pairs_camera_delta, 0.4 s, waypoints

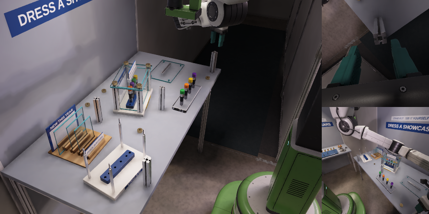R 328 -379 1641, -1 79 61, -62 -48 62, 50. Base. Camera 906, 1 -79 -61

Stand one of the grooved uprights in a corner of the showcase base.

position x=-2 y=+57 z=+58 rotation rx=+0.3 ry=+0.7 rz=+0.8 grip=-6 | base forward=+0 left=+0 turn_left=+0.0
